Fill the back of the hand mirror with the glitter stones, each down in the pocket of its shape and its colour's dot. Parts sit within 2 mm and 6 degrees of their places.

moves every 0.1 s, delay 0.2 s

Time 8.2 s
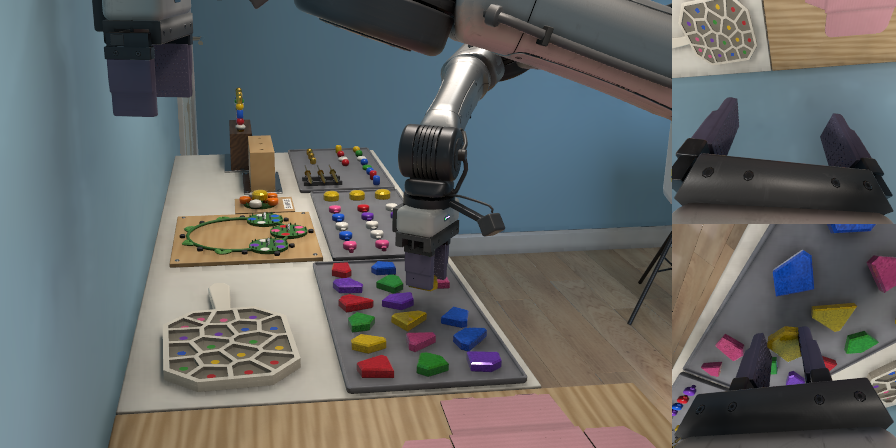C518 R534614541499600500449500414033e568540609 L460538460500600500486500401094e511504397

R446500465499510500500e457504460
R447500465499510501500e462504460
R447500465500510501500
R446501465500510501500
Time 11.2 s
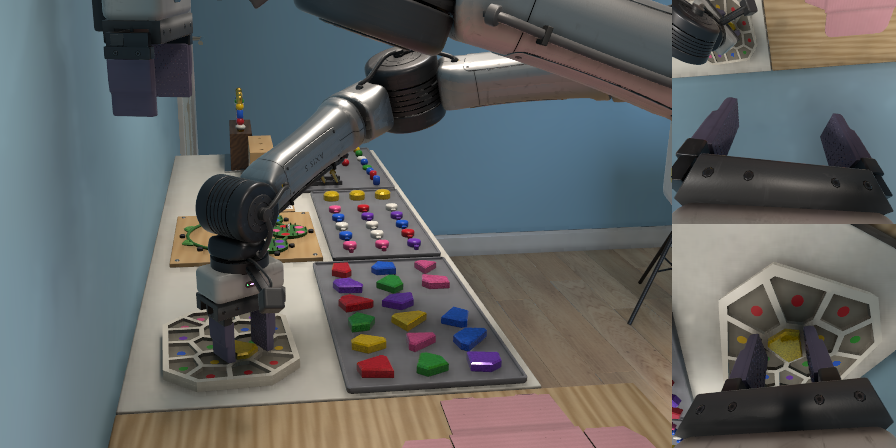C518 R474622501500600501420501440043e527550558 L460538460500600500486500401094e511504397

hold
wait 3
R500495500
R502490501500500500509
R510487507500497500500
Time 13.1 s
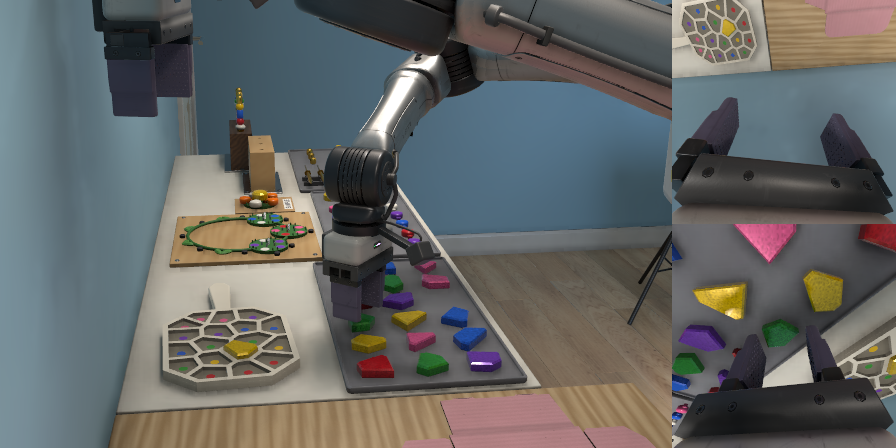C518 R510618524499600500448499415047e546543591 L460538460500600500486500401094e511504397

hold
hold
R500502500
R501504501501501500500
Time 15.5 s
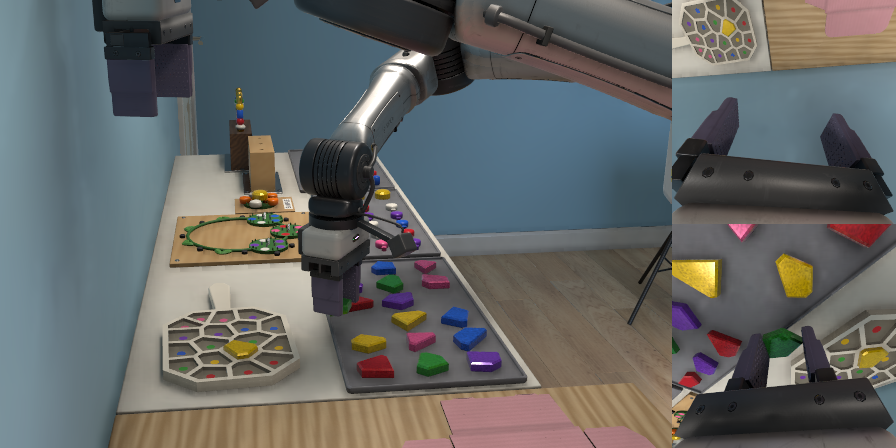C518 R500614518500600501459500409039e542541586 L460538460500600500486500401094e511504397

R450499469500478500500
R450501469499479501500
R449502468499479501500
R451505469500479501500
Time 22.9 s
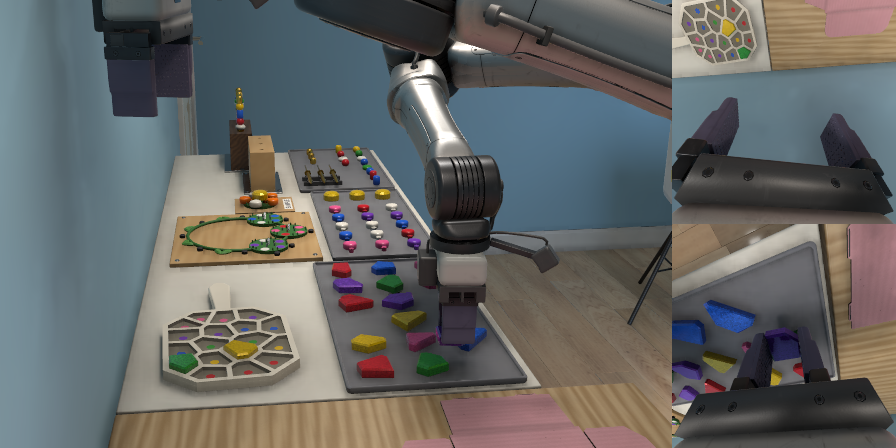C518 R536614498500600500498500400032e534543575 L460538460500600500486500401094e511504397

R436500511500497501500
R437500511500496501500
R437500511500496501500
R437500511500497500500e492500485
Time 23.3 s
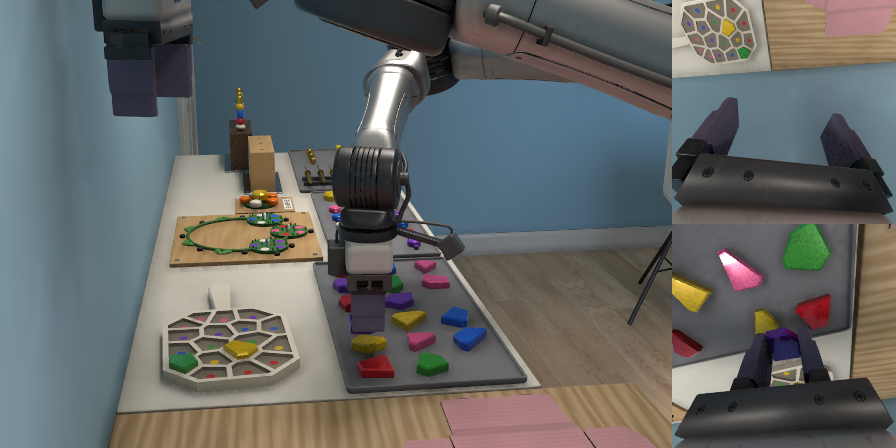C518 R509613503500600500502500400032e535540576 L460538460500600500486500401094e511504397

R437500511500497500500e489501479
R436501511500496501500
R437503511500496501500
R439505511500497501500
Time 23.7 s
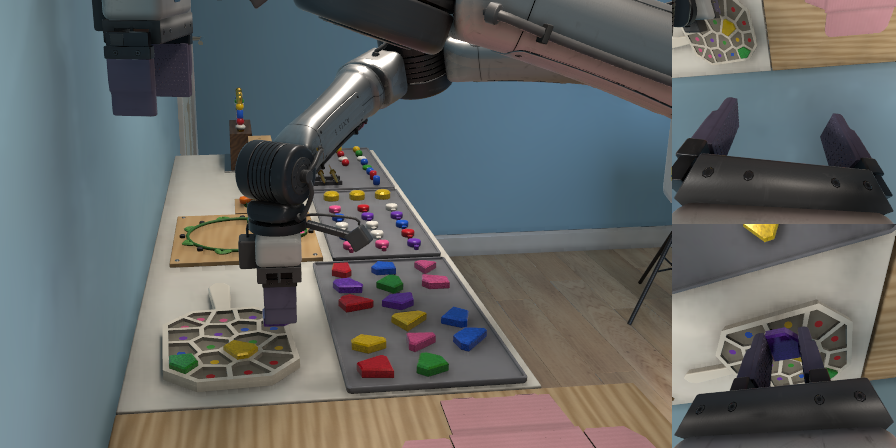C518 R485613508501600500507500400032e531540570 L460538460500600500486500401094e511504397

R448507509500498501500
R460509507501498501500
R477508504
R491508501
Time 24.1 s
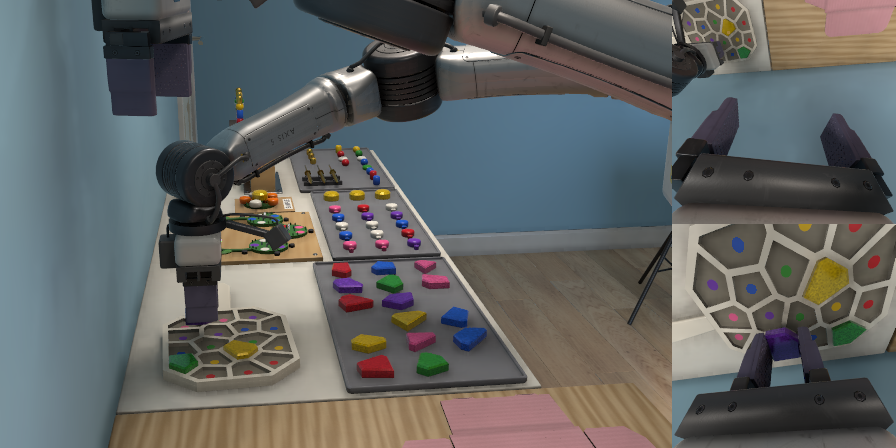C518 R460614513500600499511499401032e526545556 L460538460500600500486500401094e511504397

R499505499
R501504500
hold
R500501500
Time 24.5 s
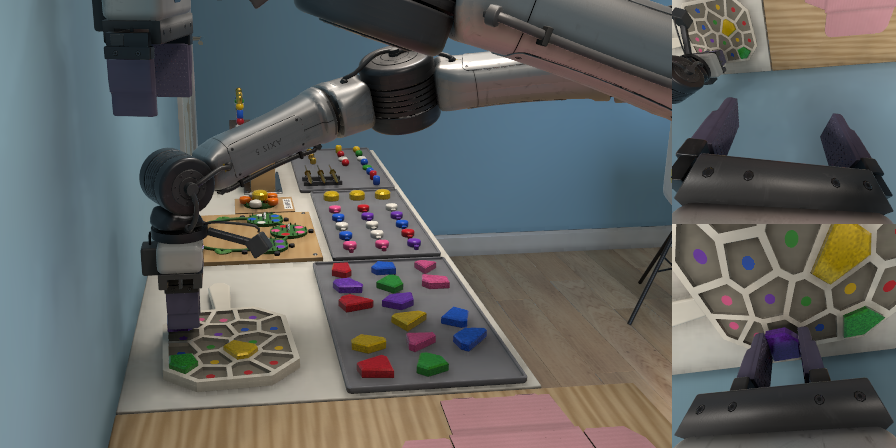C518 R454617514500600500512500401032e525548549 L460538460500600500486500401094e511504397

hold
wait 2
R500504500499500500500
R500507500499500501500
R501508500
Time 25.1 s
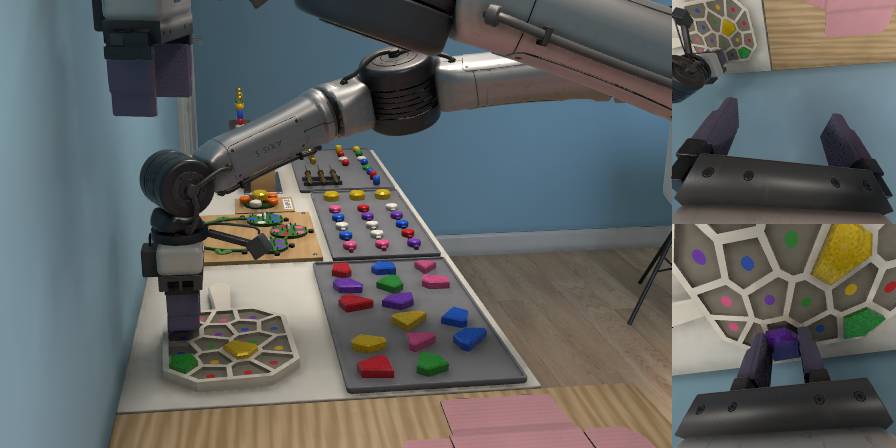C518 R454617514500600500512500401032e525549549 L460538460500600500486500401094e511504397

R500506500
R500504500
R500502499500500500510
R500502500500500500505
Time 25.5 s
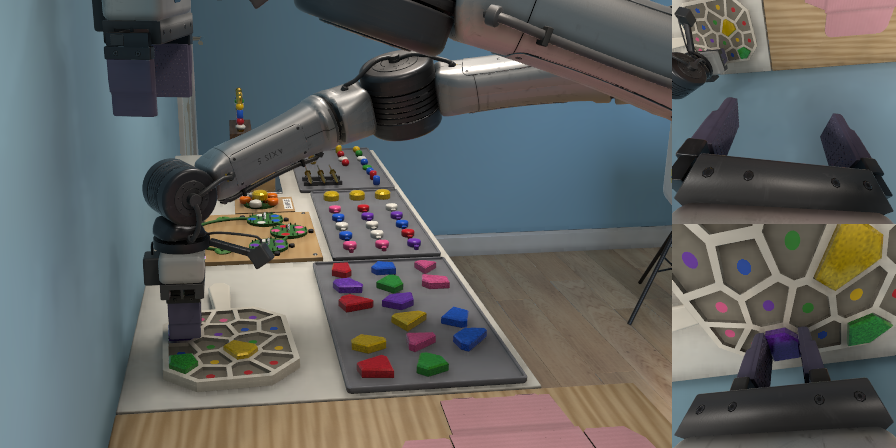C518 R454620514499600499512500401032e525550549 L460538460500600500486500401094e511504397

hold
hold
hold
hold
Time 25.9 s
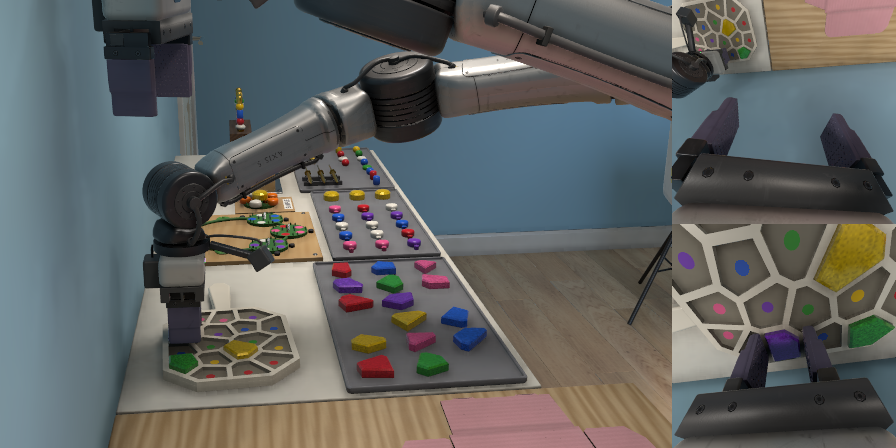C518 R455621513499600499512500401041e525551549 L460538460500600500486500401094e511504397

hold
R500496500
R502491501500501500507
R511488506500504500500
R523488512500509500500
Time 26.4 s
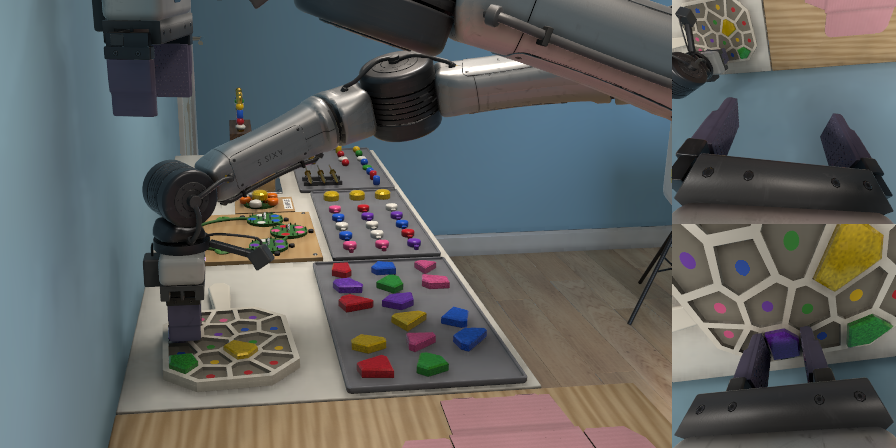C518 R455620513499600499512500401037e525551549 L460538460500600500486500401094e511504397

R541491522500515500500
R555493528500519499500
R562497532500522499500
R564499532500523499500e533487555
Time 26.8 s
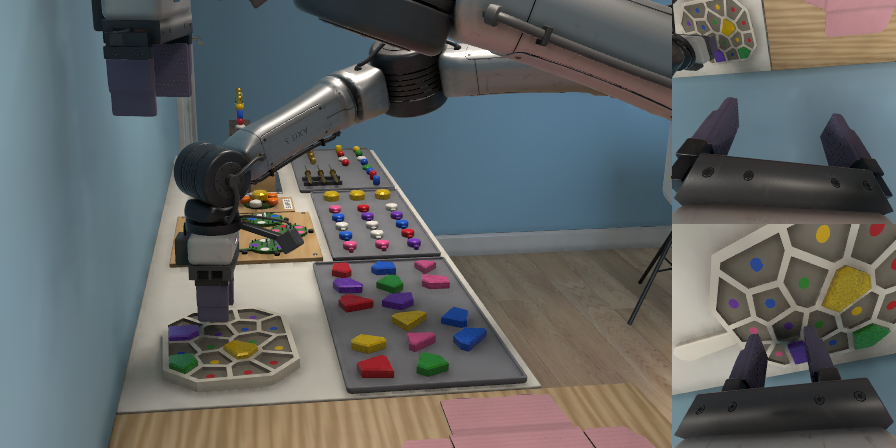C518 R467615520498600500496500400044e529545563 L460538460500600500486500401094e511504397

R564502532499523499500e538490553
R562504531499522499500e538494546
R554508526500519498500
R541507520500515499500
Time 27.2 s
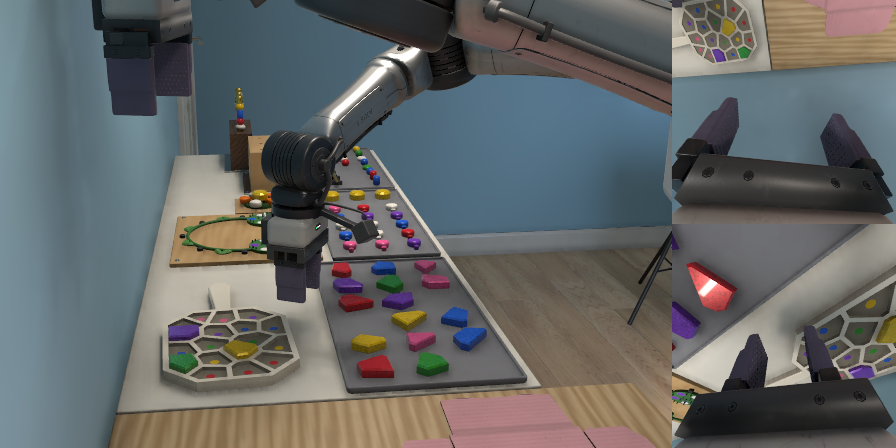C518 R490615531498600500468499405044e543539587 L460538460500600500486500401094e511504397

R522507511500509499500
R509506505
R502504501
R500503500
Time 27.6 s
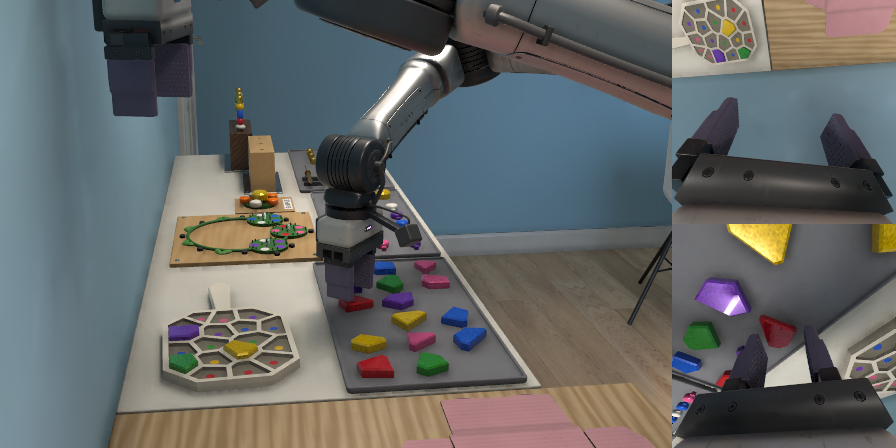C518 R508618540499600500448500414044e555540599 L460538460500600500486500401094e511504397

hold
hold
hold
R501505499500501500500
R502510499
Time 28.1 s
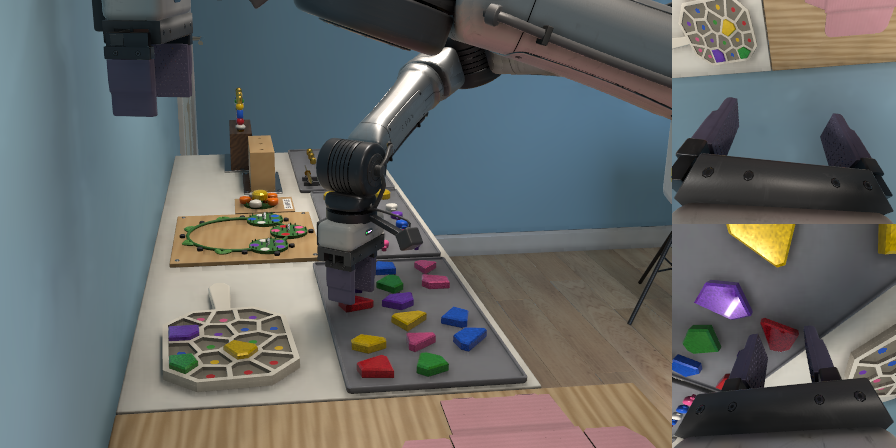C518 R508619540500600500448500415044e555541599 L460538460500600500486500401094e511504397

R502510499
R500505500500500500487
R499502500
R500501500500499500500
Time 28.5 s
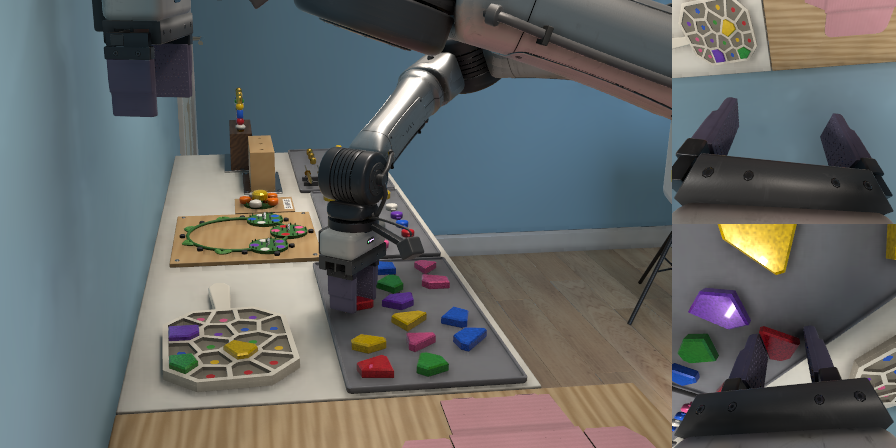C518 R509622540500600500447500415044e554542599 L460538460500600500486500401094e511504397

hold
hold
hold
hold
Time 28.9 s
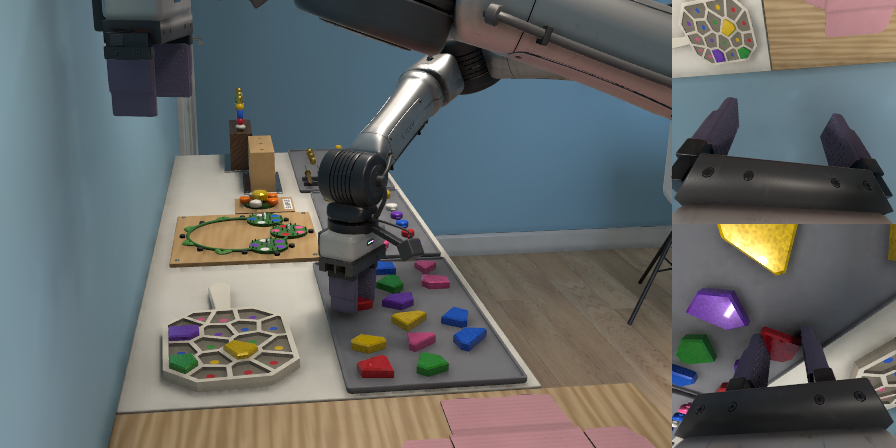C518 R509623540500600500448500415037e554543599 L460538460500600500486500401094e511504397

R500500500500500500492
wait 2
R500493500
R499486498
R493481490500502500500
R485481478500503500500
R474484461500505500500
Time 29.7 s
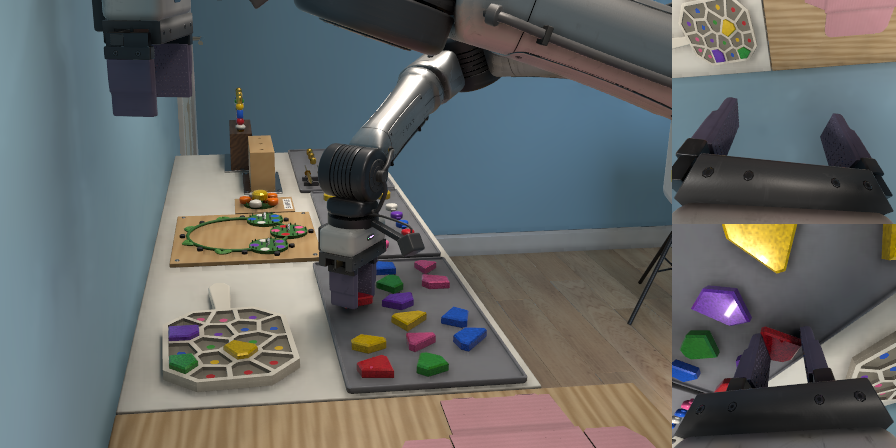C518 R509620540500600500448500415036e555541599 L460538460500600500486500401094e511504397

R467489447500507500500e461497458
R463494440500508500500e458500448
R462498439500508501500e462504444
R462502439500508501500e466509440
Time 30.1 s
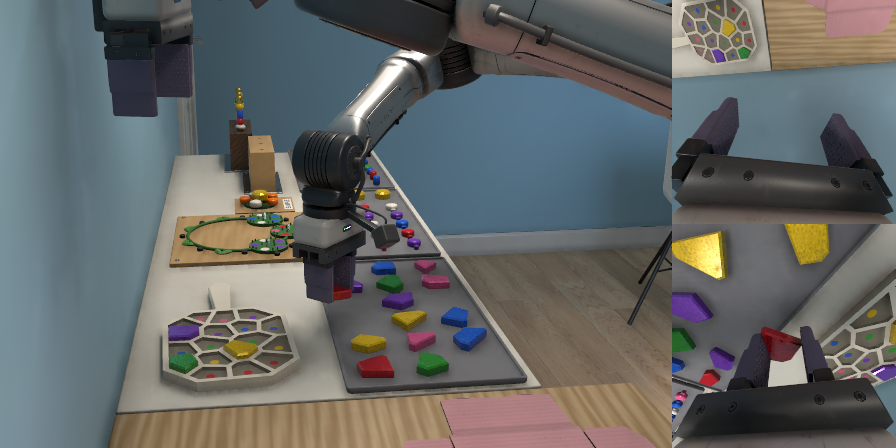C518 R501614528500600500443500418036e543540588 L460538460500600500486500401094e511504397

R463505442500507501500e471510438
R468507450500506500500
R476507462500505501500
R486509479500503501500
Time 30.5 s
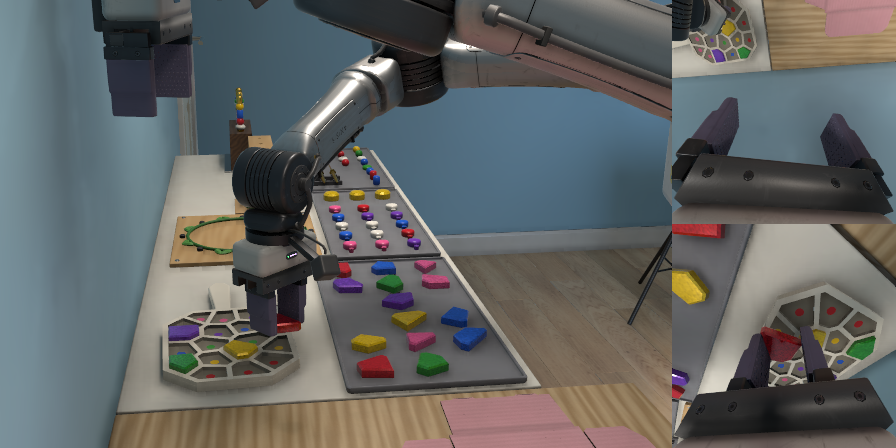C518 R483614500500600500433500426036e528543563 L460538460500600500486500401094e511504397

R495507493
R499505500
hold
hold
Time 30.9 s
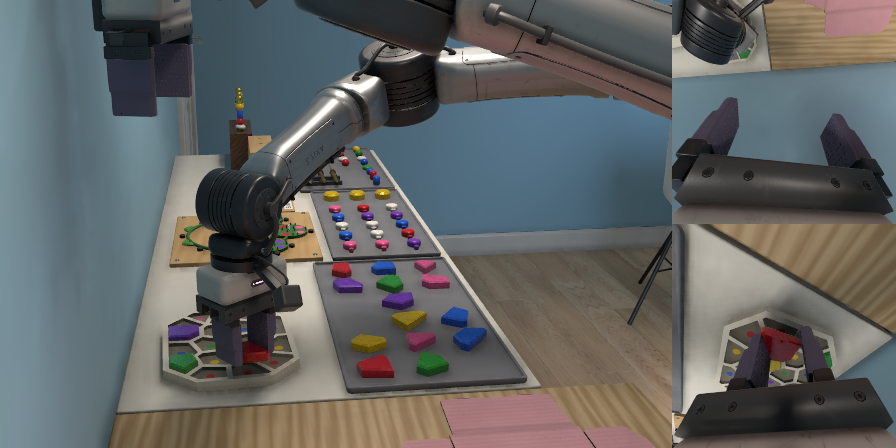C518 R476617489500600500429500429036e524546550 L460538460500600500486500401094e511504397

hold
R500501501
hold
hold
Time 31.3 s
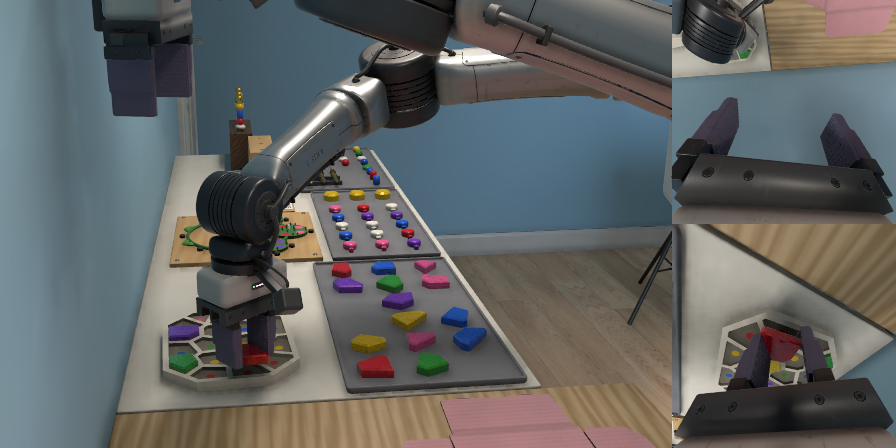C518 R476617489500600500429500429036e524546550 L460538460500600500486500401094e511504397

hold
R500504500
R501507499
R501508499
R501507500
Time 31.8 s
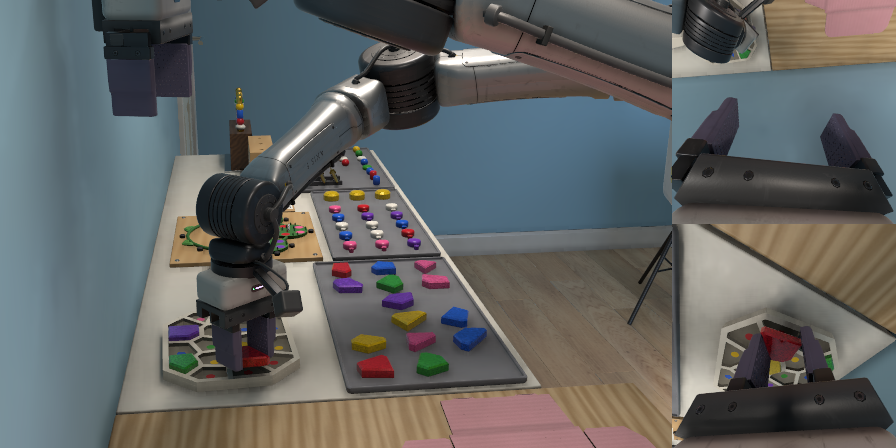C518 R476619489500600500429500429036e524547550 L460538460500600500486500401094e511504397

R500505500
R500504500500500500510
R500502500500500500505
R500501500
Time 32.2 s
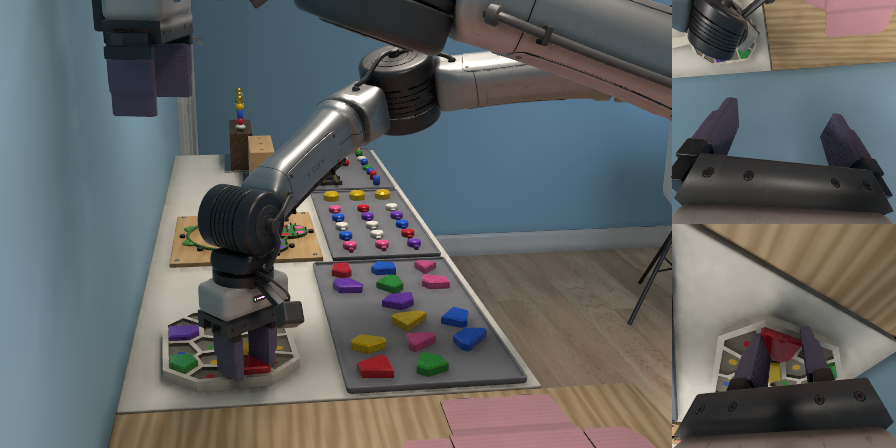C518 R476621489500600500429500429036e525548549 L460538460500600500486500401094e511504397

hold
hold
hold
hold
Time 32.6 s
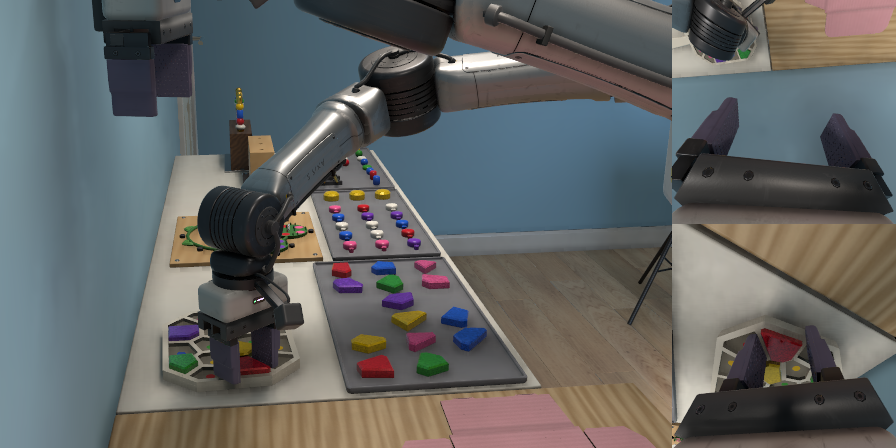C518 R476622489500600500429500429046e525549549 L460538460500600500486500401094e511504397

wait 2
R500496500
R502491501500501500500
R509487506500505500500
R519487512500511500500
R534489520500519500500
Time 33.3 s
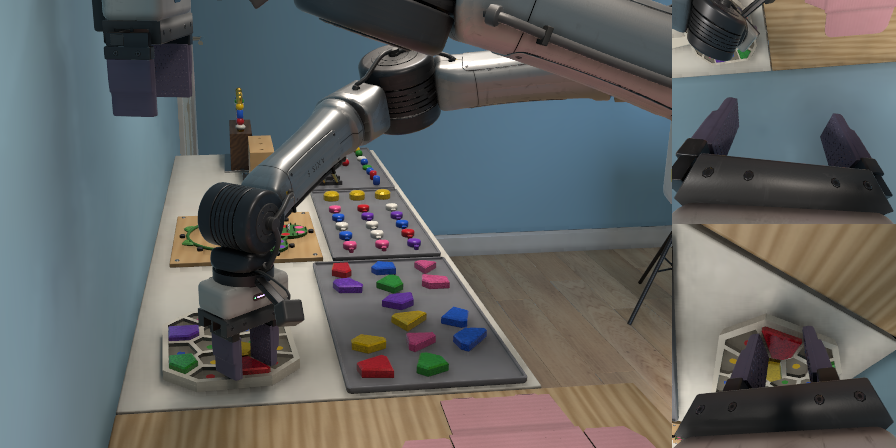C518 R477620489500600500429500430041e525548550 L460538460500600500486500401094e511504397

R546493526500525499500
R551496530500529499500
R552499531500530500500
R552500531500530500500
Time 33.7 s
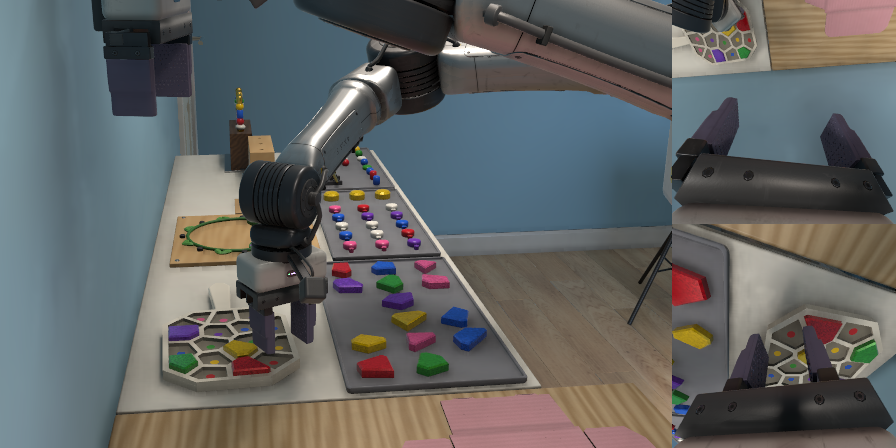C518 R487616495499600500416500445041e529543563 L460538460500600500486500401094e511504397

R553501531500530499500e525497540
R554501531500530499500
R553500531500530500500
R553503531500530500500
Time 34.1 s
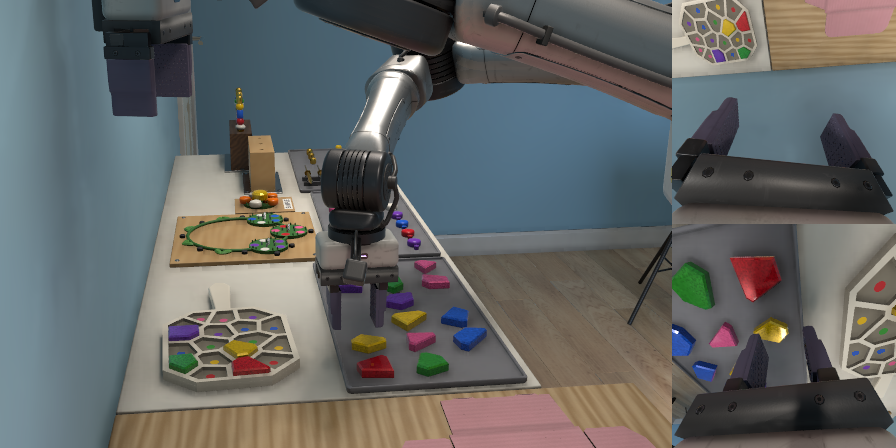C518 R512615509500600500400500491041e538542582 L460538460500600500486500401094e511504397

R551505530500529499500
R544507525500524499500
R533507519500519500500
R519507510500511500500
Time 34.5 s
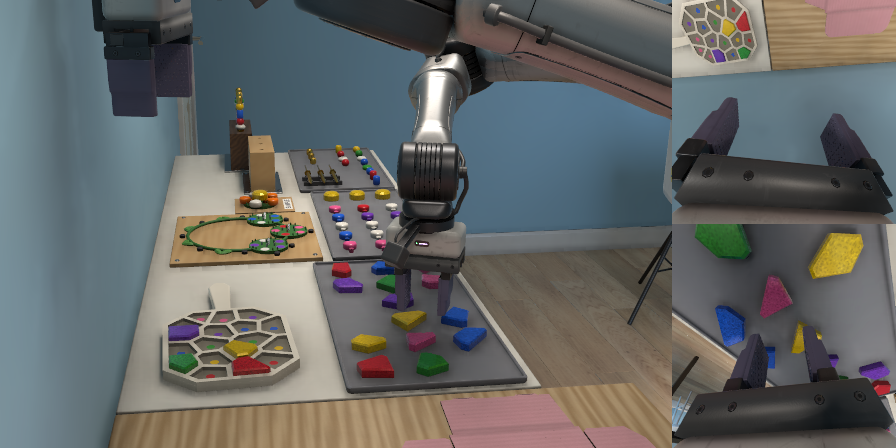C518 R531616520499600500404499529041e553544597 L460538460500600500486500401094e511504397

R507506504
R500504500500501499500
R499502500
R500501500
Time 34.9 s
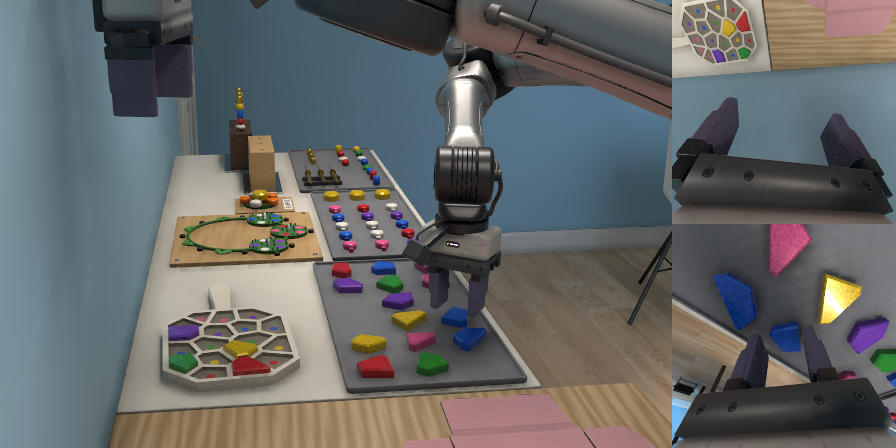C518 R543619527499600500413500550041e561547603 L460538460500600500486500401094e511504397

hold
hold
hold
R500505500
R500509500500499500500e498502499
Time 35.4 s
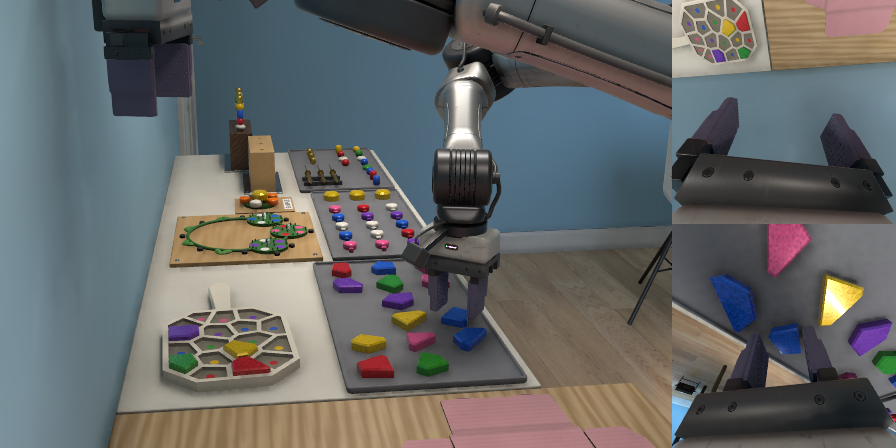C518 R543619527500600500414500550041e561548603 L460538460500600500486500401094e511504397

R501509500e499502500
R500505500500500501486e500502500
hold
R500500500500501500500
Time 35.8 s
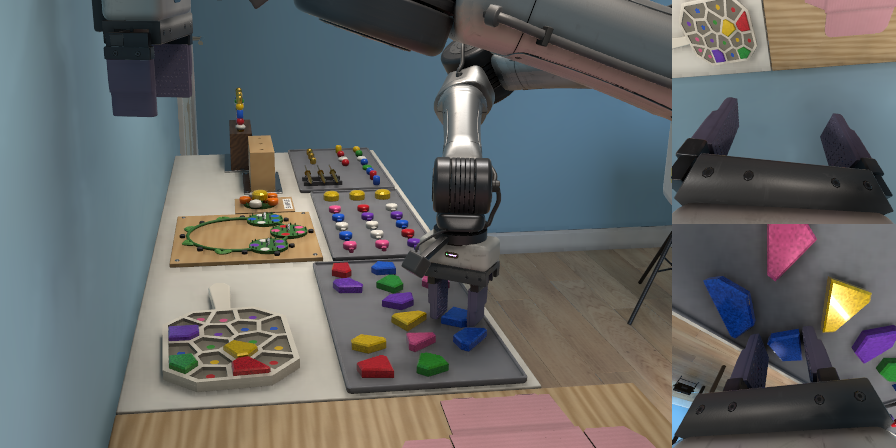C518 R543622527500600500413500550041e560549603 L460538460500600500486500401094e511504397

hold
hold
hold
hold
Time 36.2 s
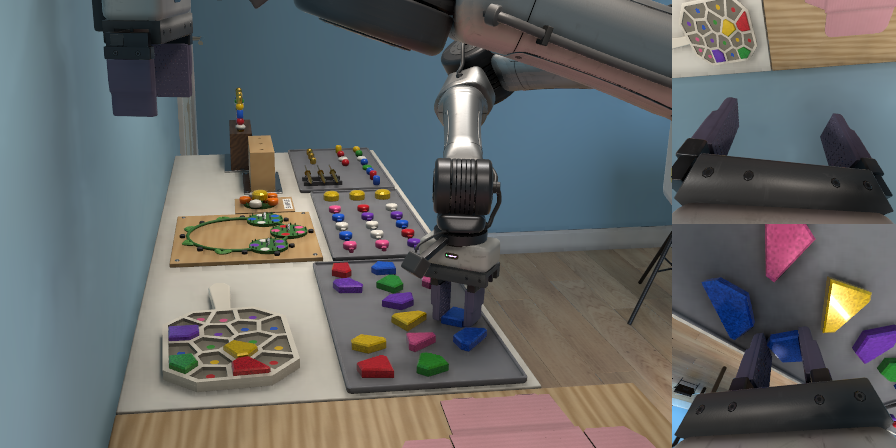C518 R543623527500600500414500551033e560549603 L460538460500600500486500401094e511504397

R500500500500500500492
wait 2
R500494500
R498487500
R490482497500498500500
R478482494500495500500
R461485488500491500500
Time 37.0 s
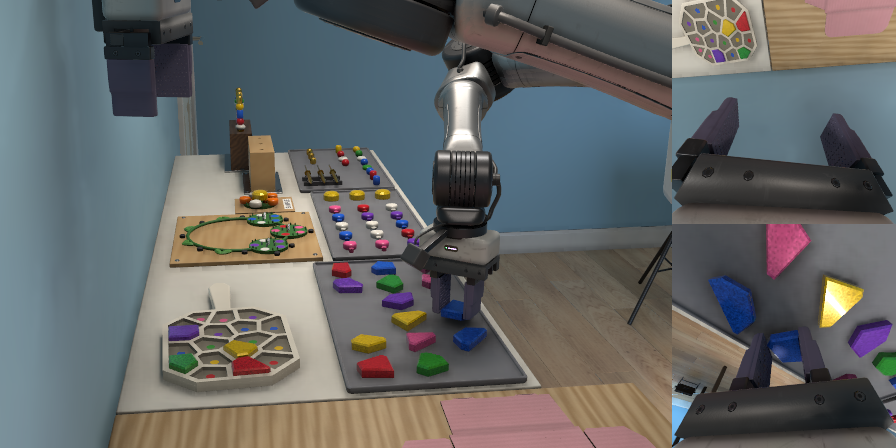C518 R543619527500600500414500550033e560548603 L460538460500600500486500401094e511504397

R448489484500488500500e471486477
R442494482500486500500
R441497482500486500500
R441499482500486501500
